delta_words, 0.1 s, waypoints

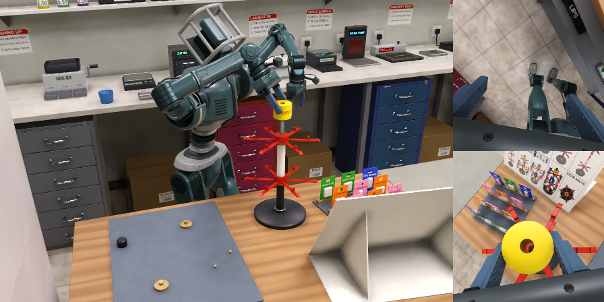R 170 480 1368, 52 81 -26, -45 0 -89, 60. L 295 662 1869, 0 100 0, -53 0 -85, 110. Base. Camera 907, -1 42 91, 100 3 0

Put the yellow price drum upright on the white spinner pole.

R down 6 close 2 L right 0 B500500500
